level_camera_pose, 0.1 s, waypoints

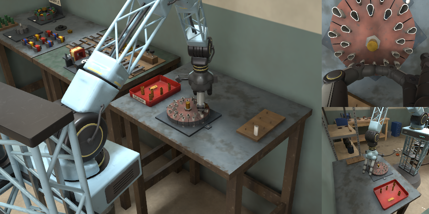R 108 945 1438, 1 100 1, 13 -1 99, 0, tips 0 -11 154, 30 111 168, 0 7 156, -30 111 168. Camera 1814, -4 54 84, 100 7 0
R527736609501600501513499599000t500500500i500500500m500500500r500500500

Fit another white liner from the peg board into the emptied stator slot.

R527741609500600500512500599000t500503501i500492505m500494499r500492505
